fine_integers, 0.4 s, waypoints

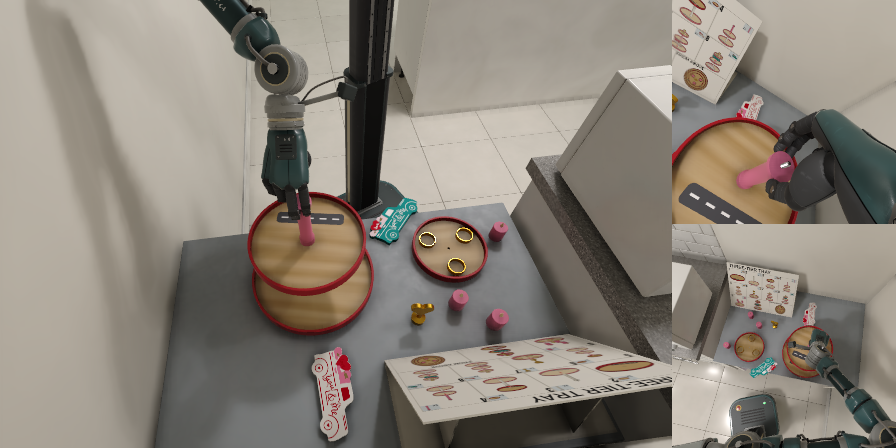R 392 -470 1066, 1 0 -100, 87 -49 1, 32, tips 15 21 125, 24 67 126, 6 69 126, -10 43 57, -22 42 52. Base. Camera 791 -610 1579, -51 27 -81, 50 87 -3
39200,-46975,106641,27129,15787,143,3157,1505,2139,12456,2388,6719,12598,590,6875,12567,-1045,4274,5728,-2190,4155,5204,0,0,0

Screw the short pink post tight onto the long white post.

39147,-47198,106551,31225,3284,46,1687,1697,2917,12343,2263,6007,12435,593,6334,12420,-1059,4287,5699,-2156,4162,5213,-6,-1,5
